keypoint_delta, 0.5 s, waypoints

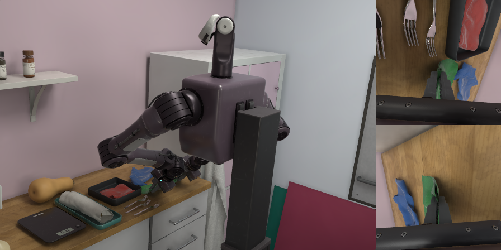R 6 792 1834, -44 75 49, 60 66 -46, 2. L -109 793 1695, -47 75 47, -59 -66 47, 6. Base. Camera 1708, 2 27 96, 100 -6 0

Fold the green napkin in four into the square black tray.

R506507496495495503500502499 L506507495501501500495496504 B500500500
